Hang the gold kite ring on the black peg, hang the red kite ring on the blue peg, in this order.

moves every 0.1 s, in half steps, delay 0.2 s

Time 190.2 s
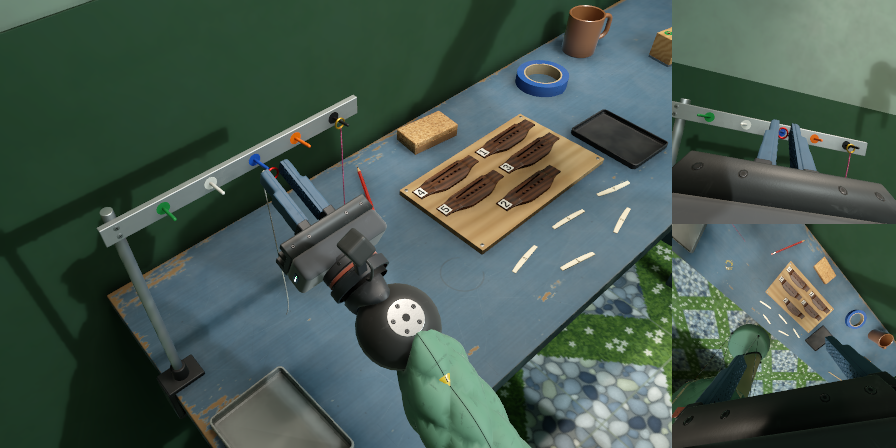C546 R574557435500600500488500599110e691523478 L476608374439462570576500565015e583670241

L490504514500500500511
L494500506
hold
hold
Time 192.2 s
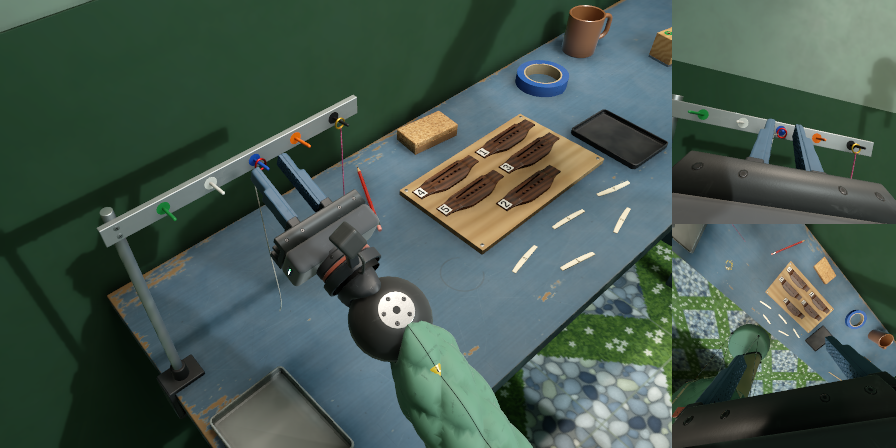C546 R574557435500600500488500599110e691523478 L475608375439463570576500565026e583670243

L555484438
L550484442500500500506
L540488456
L527490469
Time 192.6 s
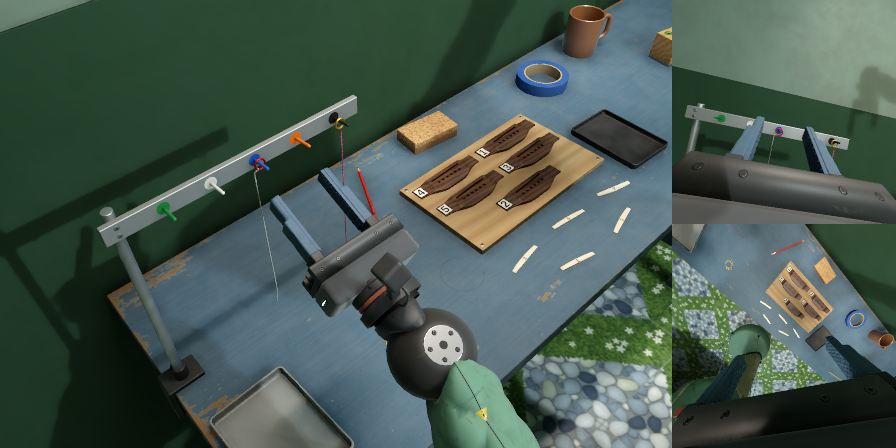C546 R574557435500600500488500599110e691523478 L485606363440463570576500565054e583669224

L516494486
hold
hold
hold
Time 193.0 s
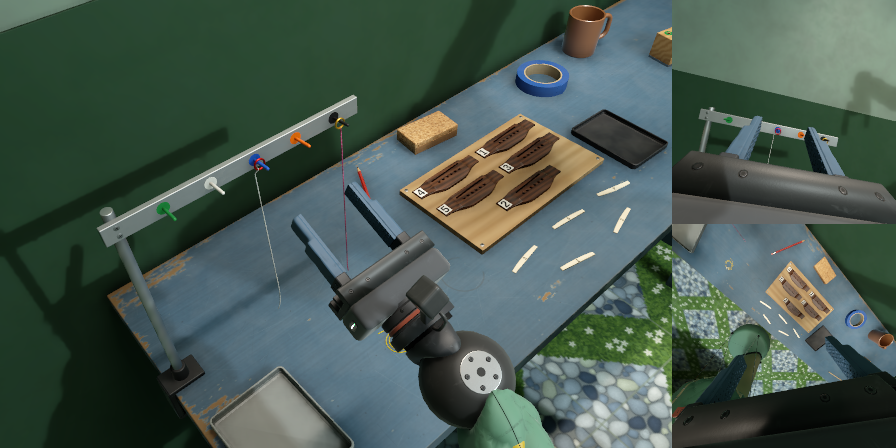C546 R574557435500600500488500599110e691523478 L491605357439463570576500565060e585668216

hold
hold
hold
L504496499
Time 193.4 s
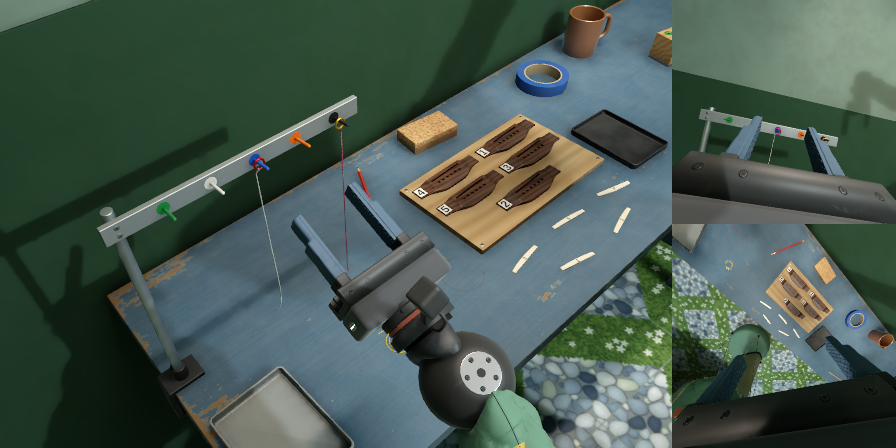C546 R574557435500600500488500599110e691523478 L491605357439463570576500565060e585668216

hold
hold
hold
hold
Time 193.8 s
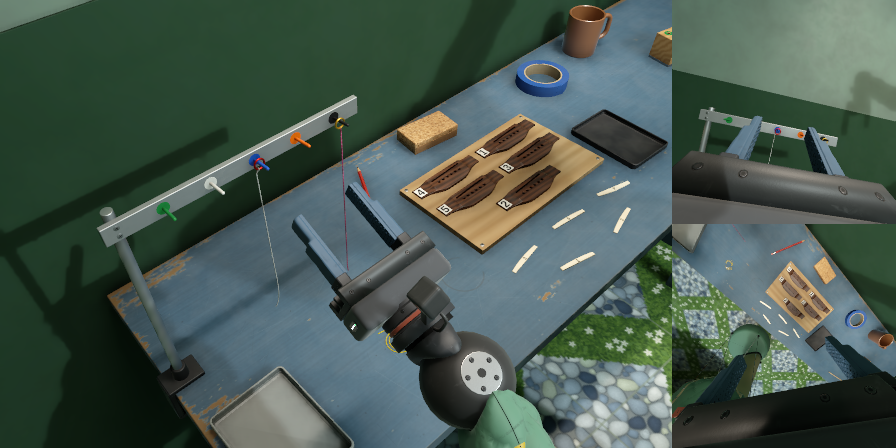C546 R574557435500600500488500599110e691523478 L491605357439463570576500565060e585668216

hold
hold
hold
hold
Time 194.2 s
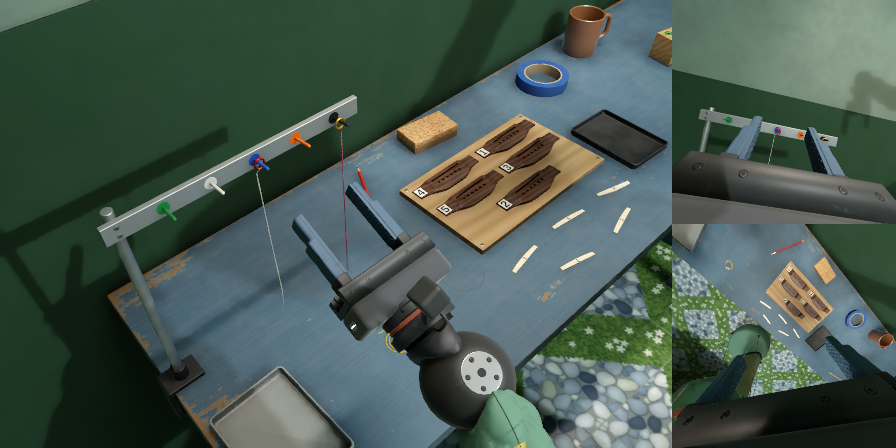C546 R574557435500600500488500599110e691523478 L491605357439463570576500565060e585668216

hold
hold
hold
hold
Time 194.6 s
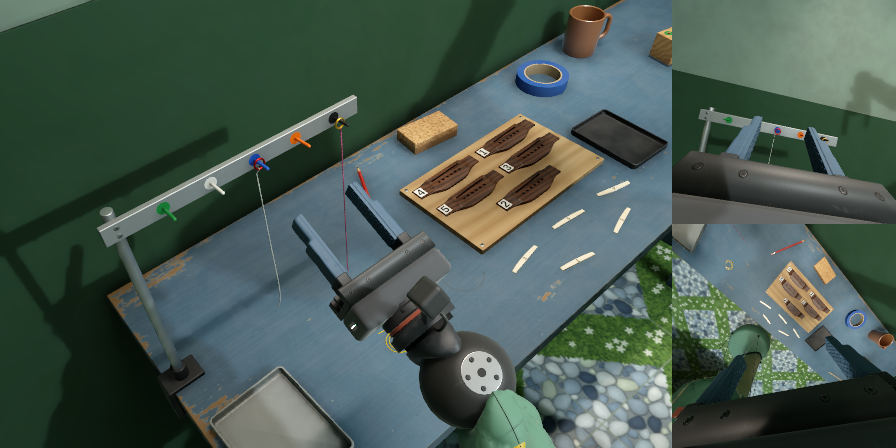C546 R574557435500600500488500599110e691523478 L491605357439463570576500565060e585668216

hold
hold
hold
hold
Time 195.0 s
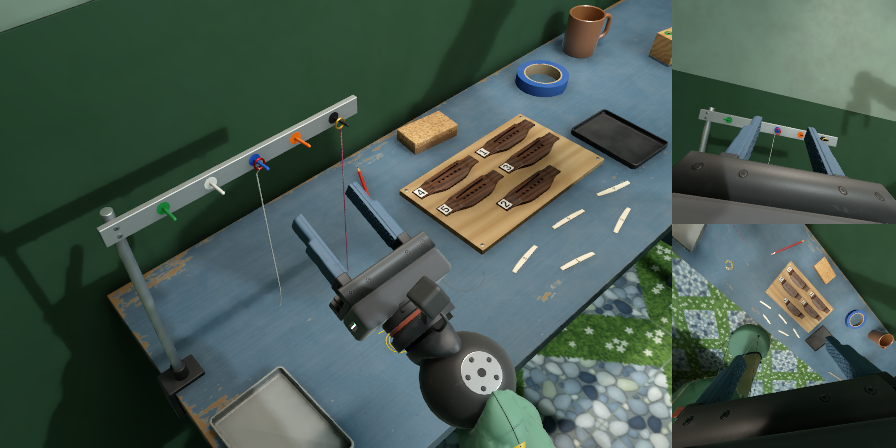C546 R574557435500600500488500599110e691523478 L491605357439463570576500565060e585668216

hold
hold
hold
hold
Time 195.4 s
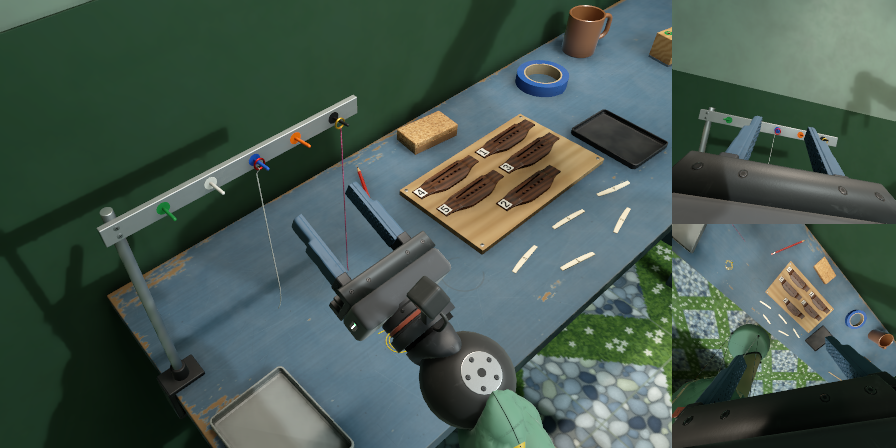C546 R574557435500600500488500599110e691523478 L491605357439463570576500565060e585668216

done
